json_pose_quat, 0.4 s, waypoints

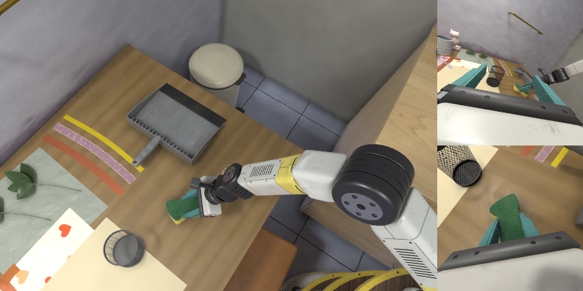R 741 -251 31, 50 24 -83, 44 -90 0, 46. L 614 102 248, 76 -65 -7, -63 -75 20, 110. Camera 622 -62 1026, 8 -39 -92, -95 -31 4
{"right": {"position": [0.741, -0.251, 0.031], "rotation": [0.065, -0.932, -0.216, -0.285], "gripper": 0.046}, "left": {"position": [0.614, 0.102, 0.248], "rotation": [0.300, 0.708, -0.184, 0.612], "gripper": 0.110}}

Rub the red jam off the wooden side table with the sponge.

{"right": {"position": [0.741, -0.251, 0.026], "rotation": [0.065, -0.931, -0.217, -0.285], "gripper": 0.043}, "left": {"position": [0.614, 0.102, 0.247]}}
